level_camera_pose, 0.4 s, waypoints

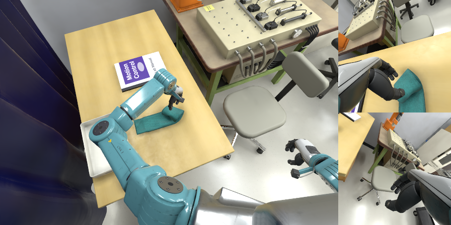R 440 728 179, 0 100 0, 19 0 98, 31, tips 15 24 124, 21 70 125, 4 70 125. L -4 782 441, -17 94 -29, -49 -34 -80, 38, tips 15 -20 125, 21 -73 125, 4 -73 125. Base. Camera 1616, -3 89 45, 100 3 0
R610682295500600500519500598031t500500500i500500500m500500500 L499696360483594471451466420038t500500500i500500500m500500500 B500500500

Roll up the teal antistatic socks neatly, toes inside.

Rt500500501i500499500 L500696362481589459462455420037m500501500
